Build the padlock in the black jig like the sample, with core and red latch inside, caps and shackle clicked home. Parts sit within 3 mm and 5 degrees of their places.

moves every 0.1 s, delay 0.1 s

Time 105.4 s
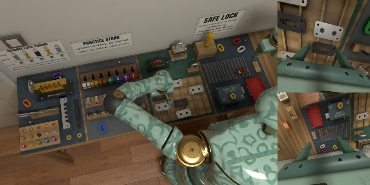C568 R639754393500600500402500479084e707707367 L525811366500600500402500481087e475719327

hold
hold
hold
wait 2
L500489501
L500480506
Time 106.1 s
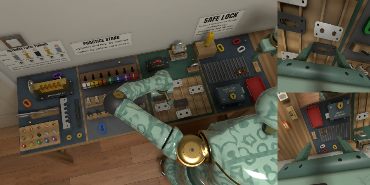C568 R639754393500600500402500479084e707707367 L525810366500600500402500481075e475718327

L500476521
L500478537
L499480548
L499482551e521491524
L499483552
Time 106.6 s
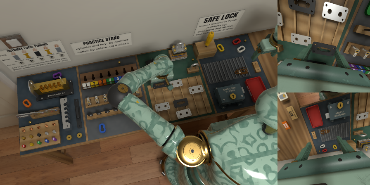C568 R639754393500600500402500479084e707707367 L524799385500600499402500481075e482713335

L499483552
L499483551
L499484548
L499487539
L499491528
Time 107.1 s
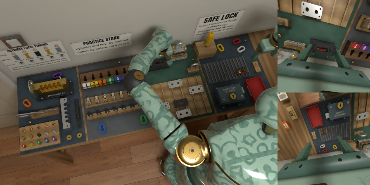C568 R639754393500600500402500479084e707707367 L524791411501600499402500481075e496714347

L499495515
hold
hold
L499500499
hold
hold
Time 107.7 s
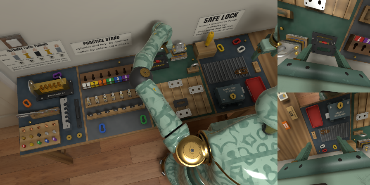C568 R639754393500600500402500479084e707707367 L524790415500600500402500481075e499714349

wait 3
L500508499
L499516500
L499517500
L499513500
L500512500
